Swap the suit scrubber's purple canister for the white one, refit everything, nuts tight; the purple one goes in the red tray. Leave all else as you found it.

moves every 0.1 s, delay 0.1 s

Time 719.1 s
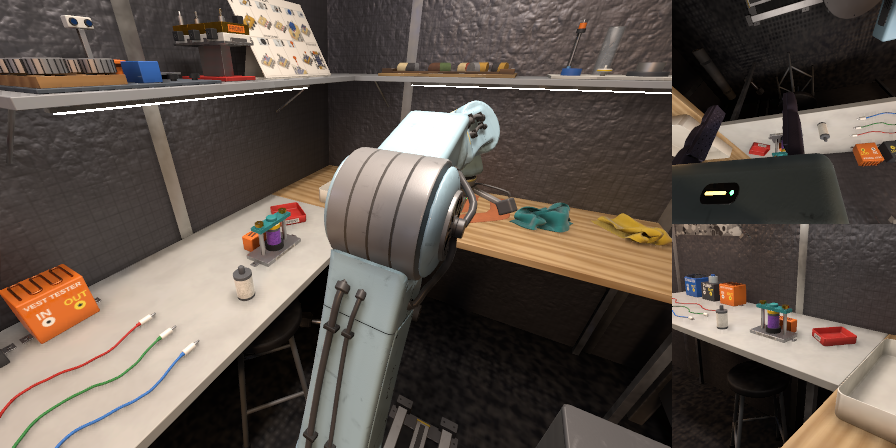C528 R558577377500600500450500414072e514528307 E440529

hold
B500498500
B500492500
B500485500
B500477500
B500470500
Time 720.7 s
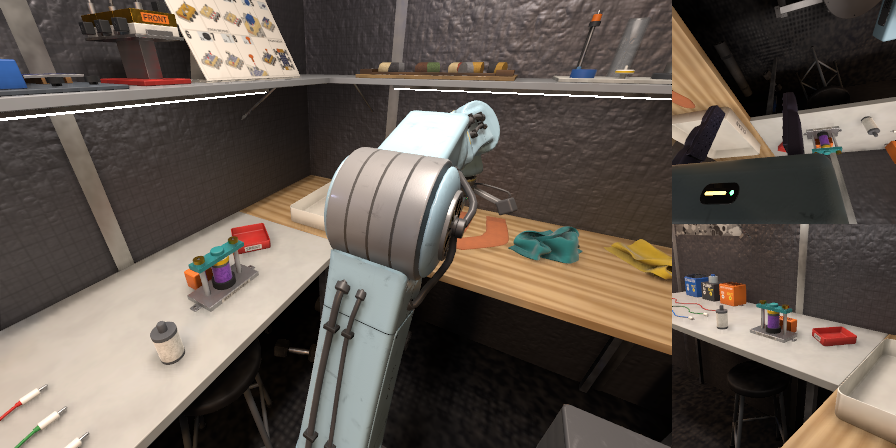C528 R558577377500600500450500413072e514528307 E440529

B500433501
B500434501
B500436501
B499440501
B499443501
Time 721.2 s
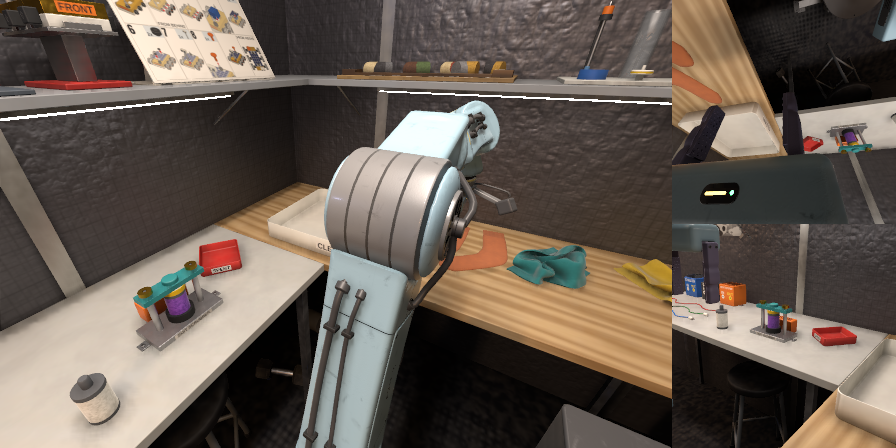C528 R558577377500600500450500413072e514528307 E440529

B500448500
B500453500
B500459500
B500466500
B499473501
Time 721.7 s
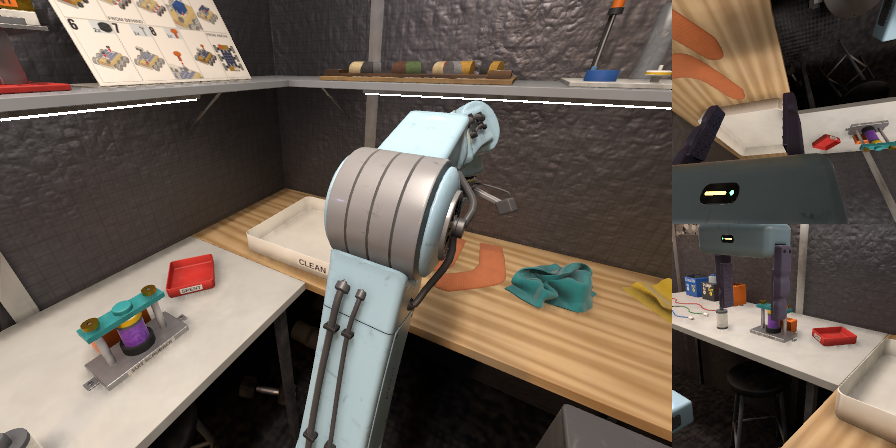C528 R558577377500600499450500413072e514528307 E440529

B499480501
B500487500
hold
hold
hold
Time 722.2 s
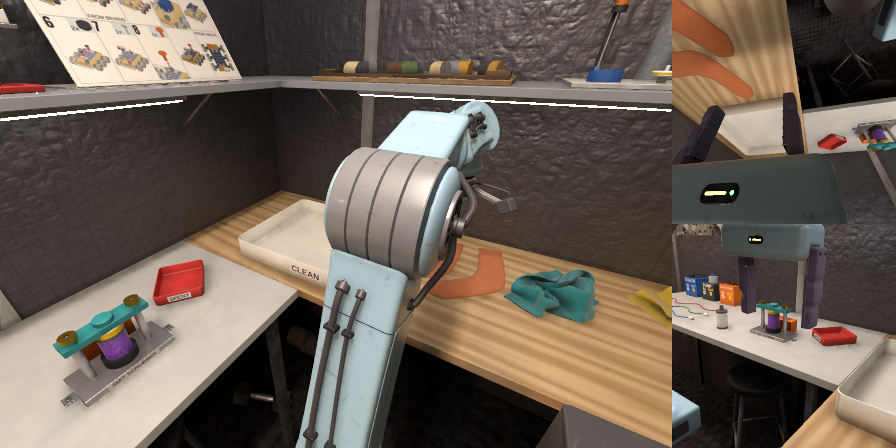C528 R558577377500600500450500413072e514528307 E440529

hold
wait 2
E506501
E528506
E560514
E592521
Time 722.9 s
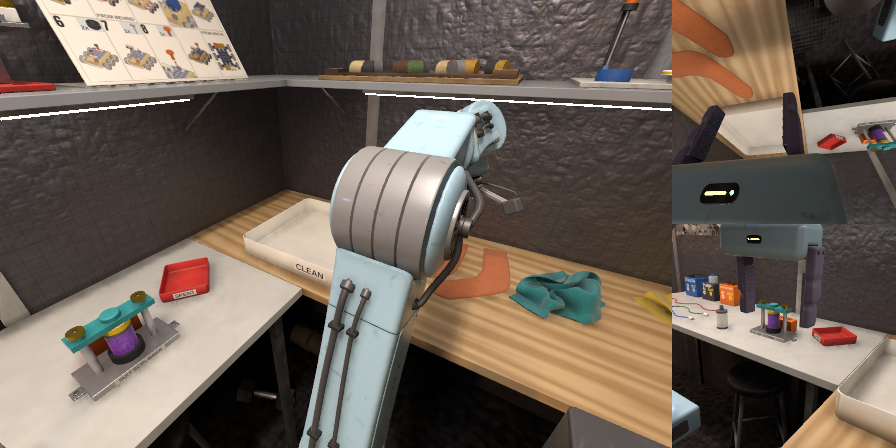C529 R567577373500600500444500417072e519528307 E444529

E616527
E625529
E618527
E596522
E562514
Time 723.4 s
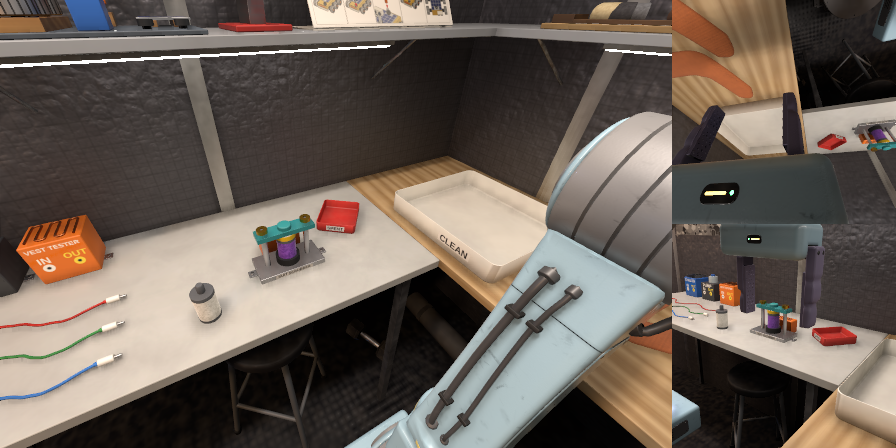C537 R639574310500600499407500464072e561525283 E479538

hold
hold
hold
hold
hold
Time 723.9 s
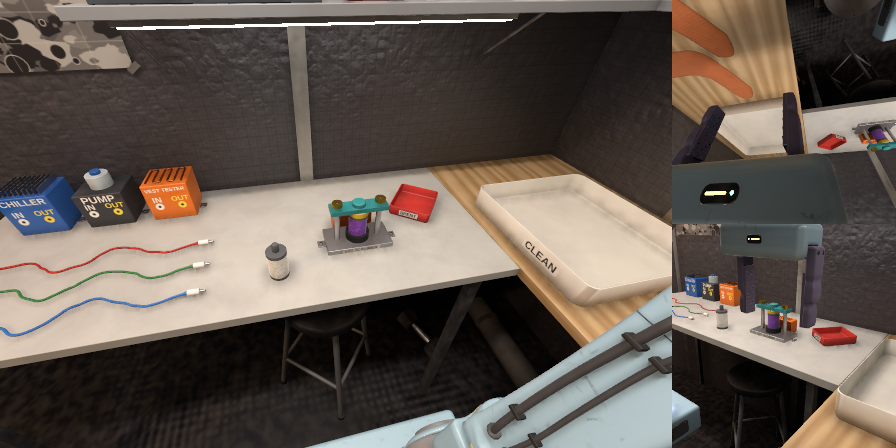C539 R650573288500600499402500479072e569524274 E488540

hold
R491502510500509500468
R480505521501519500500
R471506529500527500500
R469507532500531500500
R468507535500532500500
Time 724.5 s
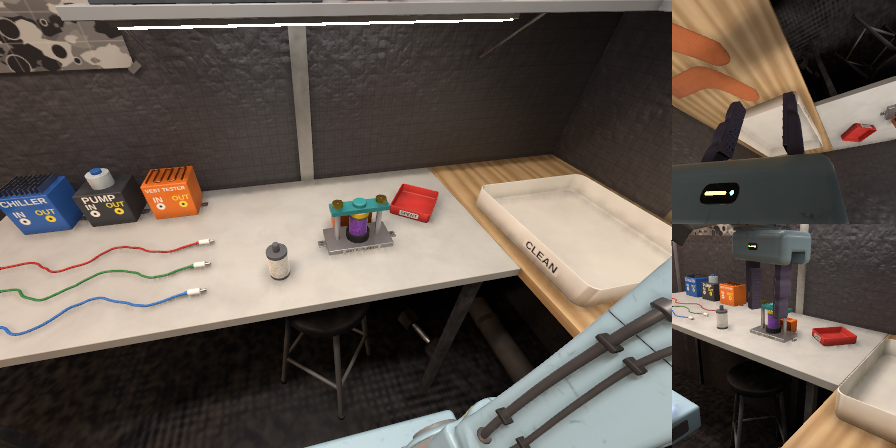C539 R639575299500600500401500516040e560522275 E488540

R467507535500533500500
R467507534500533500500
R467507534500532501500
R467507535500532501500
R468508535500533500500
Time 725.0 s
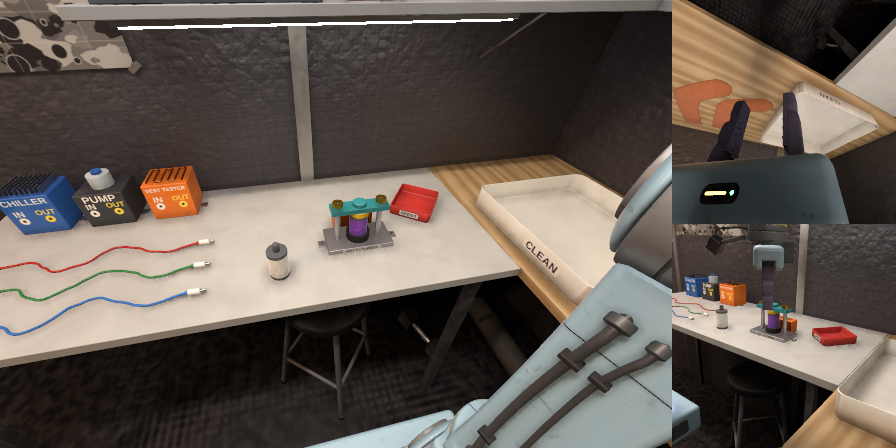C539 R620579319500600500429500571040e551520275 E488540

R467508534500533500500
R467507534500533500500
R468507534500533501500
R469507534500532501500
R469507533500532500500
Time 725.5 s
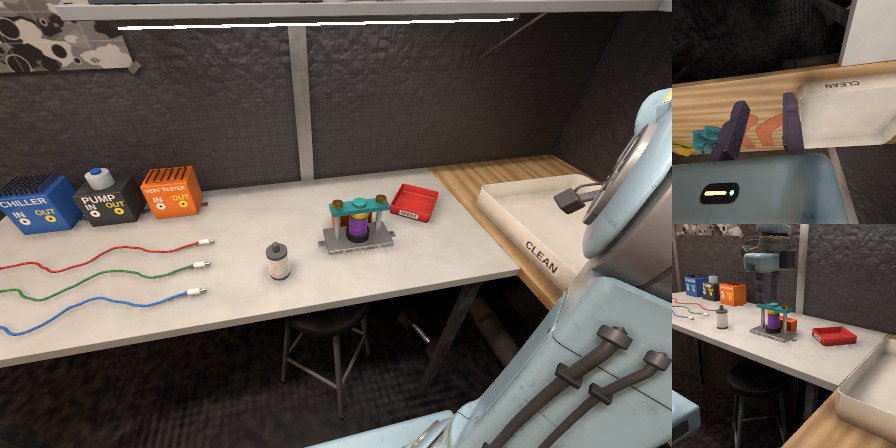C539 R603583338500600499484501599040e549520277 E488540

R469507533501532500500
R469507533501531500500
R468507534500532500500
R467507534500533501500
R467507534501533501500
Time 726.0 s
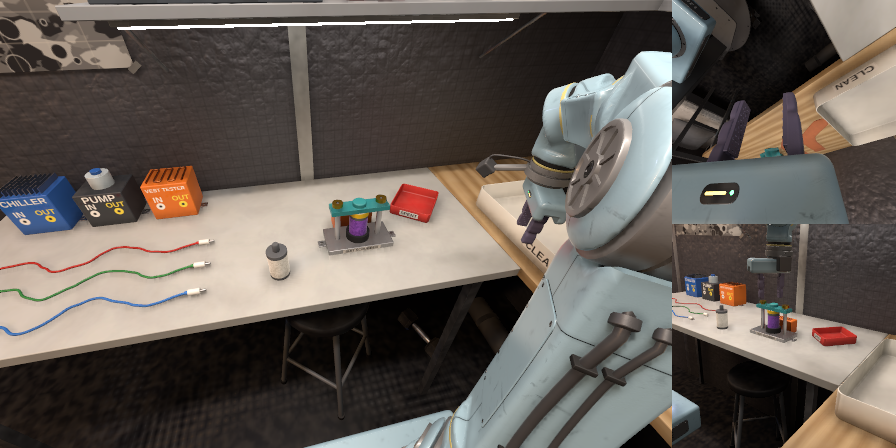C539 R585587357500600500543500590040e550521284 E488540

R469507534501532500500
R468507535500533500500
R467508535500534500500
R466508536500534500500e506508527
R466507536501534501500
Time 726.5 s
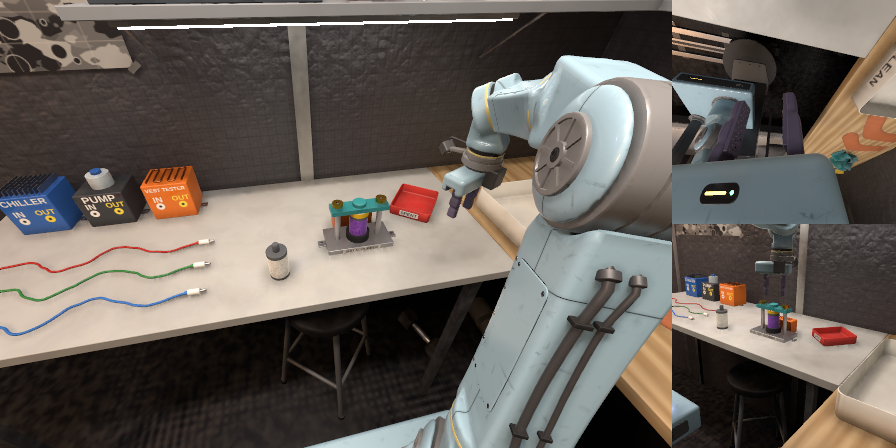C539 R566592377501600499588500547040e553525297 E488540

R467507537501535501500
R465508538500536500500
R463509540500538500500
R465508538500536500500
R476507527500526500500e481512526
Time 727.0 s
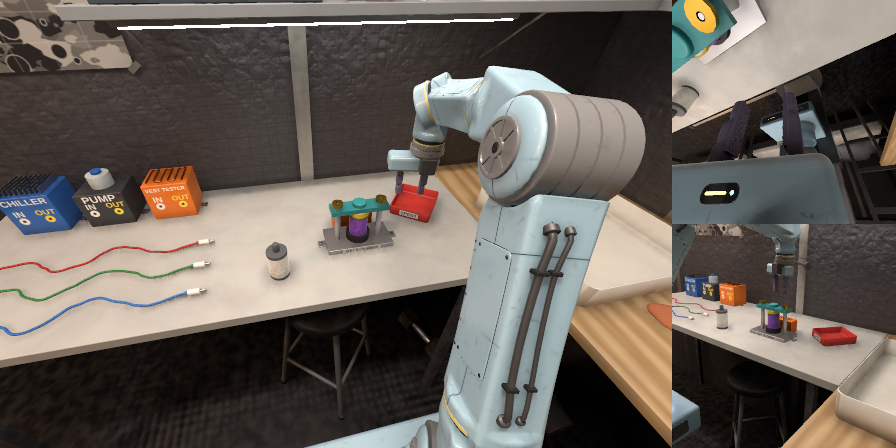C539 R546596398500600499598500481040e549532317 E488540

R488505515501515501500e475506514
R492503510501510501500e471504509
R492504510500510500500e470506510
R491505511500510500500e470508511
R491504511500510500500e470510511
